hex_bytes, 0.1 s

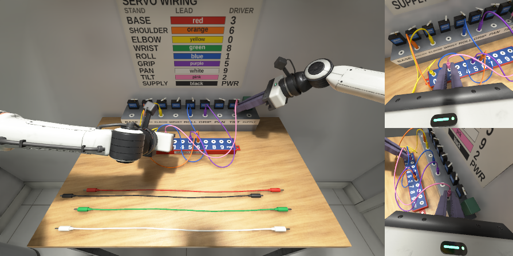R 181 389 491, -63 71 33, 47 0 89, 11. L -99 439 384, 13 70 70, 98 0 -18, 11. Base. Head 0 46. Camera 1308, 0 72 70, 100 0 0

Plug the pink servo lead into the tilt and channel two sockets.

7E9804816800800800FFF7F480180D800800800FFF800800800800800
